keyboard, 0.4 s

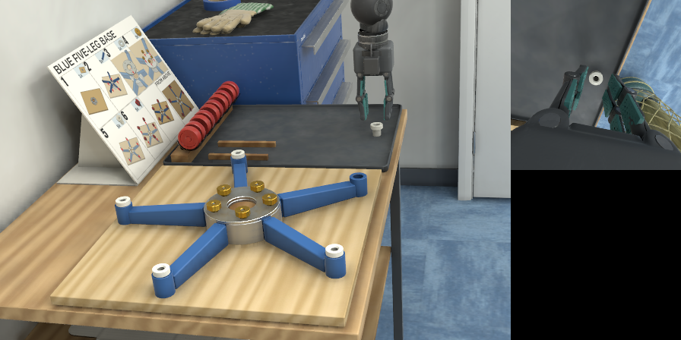R 208 586 1542, 1 100 0, 97 -1 -26, 38. Base. Camera 657, -4 42 91, 99 10 0

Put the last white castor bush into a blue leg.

> f23
